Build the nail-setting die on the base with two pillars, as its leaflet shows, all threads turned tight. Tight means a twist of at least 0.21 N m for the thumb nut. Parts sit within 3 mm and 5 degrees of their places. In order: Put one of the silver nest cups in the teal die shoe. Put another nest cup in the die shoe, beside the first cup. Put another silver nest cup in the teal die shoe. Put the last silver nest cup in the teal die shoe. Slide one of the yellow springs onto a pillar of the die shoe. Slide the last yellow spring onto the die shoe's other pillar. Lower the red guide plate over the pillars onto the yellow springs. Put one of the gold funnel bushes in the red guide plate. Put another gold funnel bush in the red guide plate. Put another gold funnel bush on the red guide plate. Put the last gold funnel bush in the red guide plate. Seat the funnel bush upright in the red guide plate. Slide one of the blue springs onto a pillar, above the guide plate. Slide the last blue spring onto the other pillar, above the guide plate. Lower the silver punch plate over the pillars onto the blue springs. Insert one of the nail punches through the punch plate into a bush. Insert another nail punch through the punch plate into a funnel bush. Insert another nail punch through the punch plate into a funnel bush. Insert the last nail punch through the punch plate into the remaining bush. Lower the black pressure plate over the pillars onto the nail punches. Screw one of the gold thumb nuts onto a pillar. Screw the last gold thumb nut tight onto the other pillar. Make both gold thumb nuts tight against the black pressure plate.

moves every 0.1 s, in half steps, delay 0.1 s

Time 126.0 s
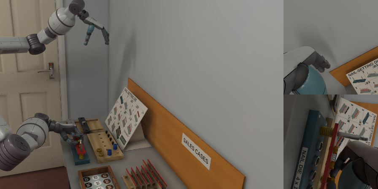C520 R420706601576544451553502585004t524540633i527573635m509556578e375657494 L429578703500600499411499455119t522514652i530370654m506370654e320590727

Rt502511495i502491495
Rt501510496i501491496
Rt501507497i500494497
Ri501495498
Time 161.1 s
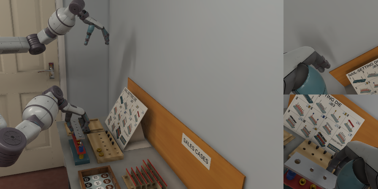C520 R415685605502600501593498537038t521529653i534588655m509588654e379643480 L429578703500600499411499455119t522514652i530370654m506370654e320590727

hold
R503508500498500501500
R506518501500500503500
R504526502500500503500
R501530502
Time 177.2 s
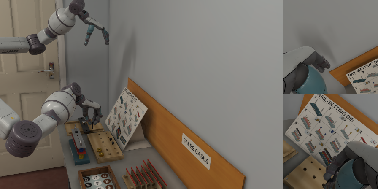C520 R431683624503600502585496552003t521545653i534568654m509569654e388643497 L429578703500600499411499455119t522514652i530370654m506370654e320590727

R424494439
R437500450
R453506462
R471508477
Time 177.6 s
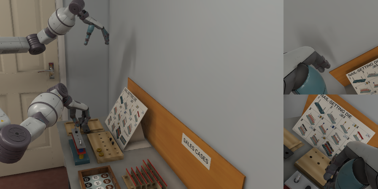C520 R417682612503600502585496552003t521545653i534568654m509569654e383641484 L429577703500600499411499455119t522514652i530370654m506370654e320590727

R486508488
R495504496
R500502500498500501500
hold
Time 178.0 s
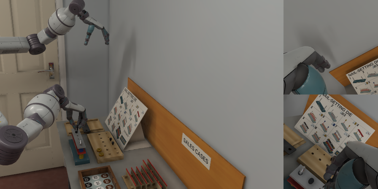C520 R414683610502600502585497552003t521545653i534568654m509569654e381641480 L429578703500600499411499455119t522514652i530370654m506370654e320590727

hold
R499510498e500494497
R499522498500498503500
R499528498
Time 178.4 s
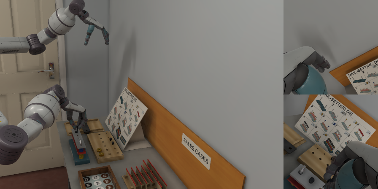C520 R414684610502600501585498552003t521545653i534568654m509569654e381640480 L429578703500600499411499455119t522514652i530370654m506370654e320590727

R499530498
R500530500
R501532502
R500530500
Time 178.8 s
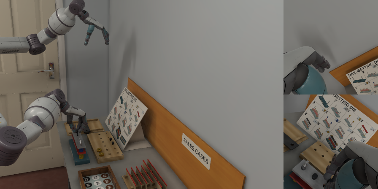C520 R414690610501600501585499553003t521545653i534568654m509569654e380641480 L429578703500600499411499455119t522514652i530370654m506370654e320590727

R500524500502500499500
R500512500
hold
R500500500
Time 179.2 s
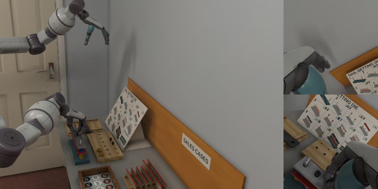C520 R414694610501600501585498553003t521545653i534568654m509569654e378643480 L429578703500600499411499455119t522514652i530370654m506370654e320590727

hold
hold
Rt501505499i499498500m499497499
Rt499500500i500499500m500499500
Rt500499500i500501500m500501500
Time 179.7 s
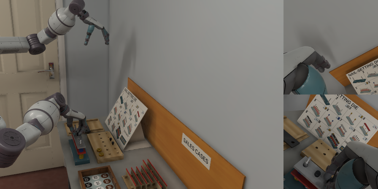C520 R414695610501600501585498553004t521544653i534568655m509569654e378643479 L429578703500600499411499455119t522514652i530370654m506370654e320590727

hold
Rt500500499i500501500m500502500
Rt500499500i500501500
Rt500495500i500506500m500506500
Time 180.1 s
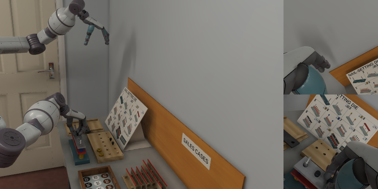C520 R414695610501600501585498553007t521543653i534570655m509571655e378643479 L429578703500600499411499455119t522514652i530370654m506370654e320590727

Rt500494500i500510499m500508499
Ri499507500m500506500
Rt500499500m500502500
hold
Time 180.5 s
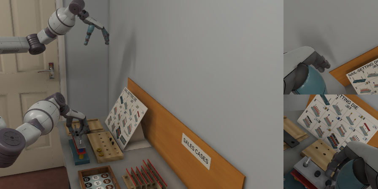C520 R414694610501600501585498553021t521537653i534578655m509579654e378643479 L429578703500600499411499455119t522514652i530370654m506370654e320590727

hold
R500494500
R500484500
R507476503
R520476510
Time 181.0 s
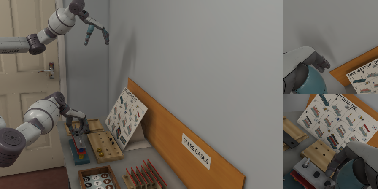C520 R414693610501600501585498553020t521538653i533578655m509578654e378643479 L429578703500600499411499455119t522514652i530370654m506370654e320590727

R544480523
R572488535e530496542
R593496544
R602504550
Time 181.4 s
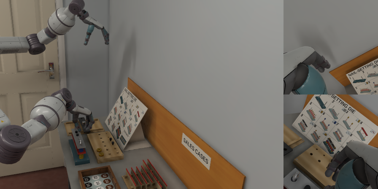C520 R424689615501600501585498553020t521538653i533578655m509578654e382642484 L429577703500600499411499455119t522514652i530370654m506370654e320590727

R605510550
R604518548500500497500
R599530545e523504567
R592540542e520506565
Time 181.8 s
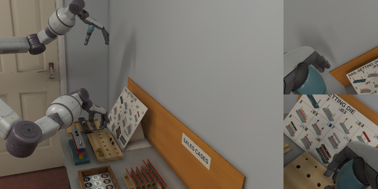C520 R445692624501600501585499553020t521538653i533578655m509578654e388643497 L429578703500600499411499455119t522514652i530370654m506370654e320590727

R577548536e511510556
R553556526e502518543
R532550514e497516527
R515538507e495514514
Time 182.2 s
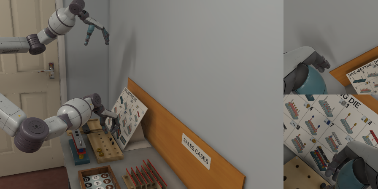C520 R459702631501600501585499553020t521538653i533578655m509578654e391645509 L429578703500600499411499455119t522514652i530370654m506370654e320590727

R506522501e495508504
hold
hold
hold
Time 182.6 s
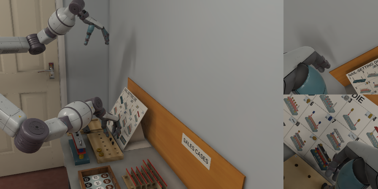C520 R460706631502600501585498553020t521538653i533578655m509578654e391647511 L429577703500600499411499455119t522514652i530370654m506370654e320590727

hold
hold
R497510500500502500500
R497520500
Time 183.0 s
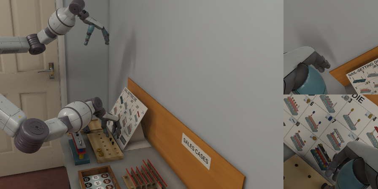C520 R460706631502600501585498553020t521538653i533578655m509578654e390647511 L429578703500600499411499455119t522514652i530370654m506370654e320590727

R497528500
R502528499t500501501i500498500m500499501
R503524500t500504501i500495500m500496501
R500518500t500505500i500495500m500495500
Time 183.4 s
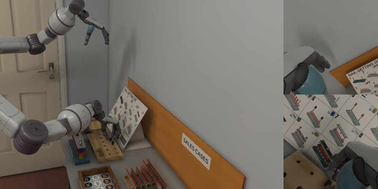C520 R460711631502600501585498552019t521538653i533577655m509578655e389649511 L429578703500600499411499455119t522514652i530370654m506370654e320590727

Rt500506500i500494500m500494500
Rt500506500i500494500m500494500
Rt500505500i500494500m500494500
Rt500500499m500499499
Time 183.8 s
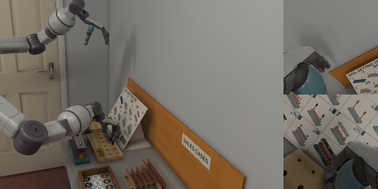C520 R460713631502600501585498552006t521544654i534570655m509571655e389649512 L429577703500600499411499455119t522514652i530370654m506370654e320590727

Rt500506498i500498499m500497498
Rt501511496i499497498m499496497
Rt501513497i499497498m499495498
R500496500t501509497
